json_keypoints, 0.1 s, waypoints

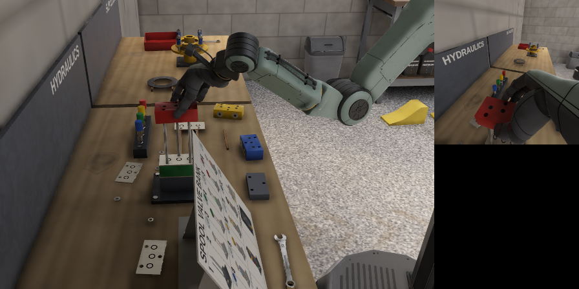R 733 251 267, 52 17 -83, 33 -95 1, 49, tips 19 21 149, 30 89 150, 8 89 150, -14 52 67. Base. Camera 392 1202 733, 21 -84 -50, -97 -24 1
{"arm": {"points": [669.5, 230.2, 367.0, 721.2, 283.5, 266.6, 743.8, 217.9, 267.4], "thumb": [19.3, 20.9, 148.6], "index": [30.5, 89.4, 149.8], "middle": [7.7, 89.5, 149.7], "ring": [-13.7, 51.9, 67.2]}, "base": [0.0, 0.0, 0.000]}

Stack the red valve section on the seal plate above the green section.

{"arm": {"points": [669.3, 229.7, 361.8, 723.3, 277.1, 261.7, 741.7, 224.4, 262.2], "thumb": [25.0, 61.8, 136.7], "index": [28.8, 68.0, 144.6], "middle": [7.3, 70.2, 143.3], "ring": [-13.7, 51.0, 68.1]}, "base": [0.6, 0.0, 0.001]}
